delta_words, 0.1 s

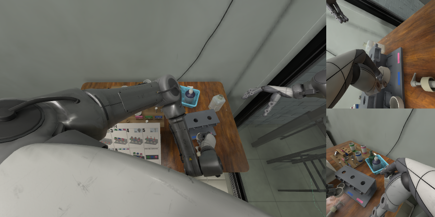R 450 547 356, -48 82 -32, -43 10 90, 104, tips 9 -10 133, 25 112 135, 6 113 135, -11 113 131. L 203 724 238, -32 85 41, -67 10 -74, 0, tips 17 -43 133, 18 -55 135, 7 -48 68, -11 -47 60. Base. Head 22 58. Camera 846, 0 85 53, 100 0 0

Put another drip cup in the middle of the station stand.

R left 1t500500500i500500500m500500500r500500500 L left 2 down 40 away 10 tipright 1t504464480i508536477m500500500r500500500 B500500500
